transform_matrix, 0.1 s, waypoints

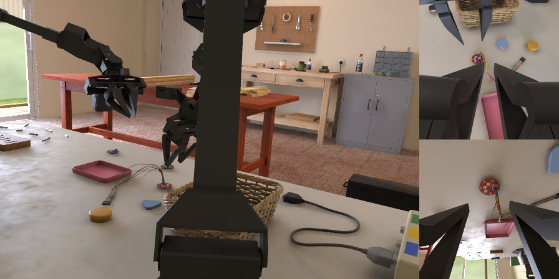R 399 -102 72, -10 43 -90, -99 -15 3, 47. L 382 29 157, -16 -76 -63, -98 19 2, 11. Camera -191 -655 317, 77 59 -23, 62 -78 6
right matrix: 0.118 -0.988 -0.097 0.399 -0.888 -0.149 0.435 -0.102 -0.444 0.035 -0.895 0.072; gripper: 0.047
left matrix: -0.099 -0.982 -0.160 0.382 -0.619 0.187 -0.763 0.029 0.779 0.024 -0.626 0.157; gripper: 0.011

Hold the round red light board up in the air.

right matrix: 0.144 -0.982 -0.120 0.396 -0.881 -0.182 0.437 -0.087 -0.451 0.043 -0.892 0.041
left matrix: -0.096 -0.983 -0.158 0.382 -0.619 0.183 -0.764 0.029 0.780 0.024 -0.626 0.156; gripper: 0.012
